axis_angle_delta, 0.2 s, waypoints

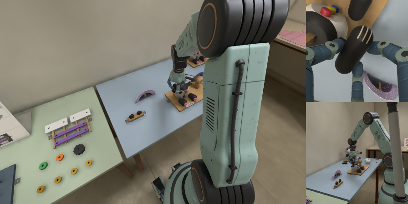R 415 -225 134, 0 -10 -99, 2 99 -10, 34, tips 0 -29 147, 20 13 145, -20 13 145. Base. Head -31 52. Camera 37 171 675, 53 -32 -79, -51 -86 0

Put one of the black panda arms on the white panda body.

position: 0.0 0.0 -0.5; rotation: -0.36 -0.83 -0.43 0.1; gripper: 1.9; thumb: 0.0 1.2 -0.4; index: -0.1 -0.8 -0.1; middle: 0.0 -0.8 -0.2
base: 0.0 0.0 0.0
head: 0.1 0.0
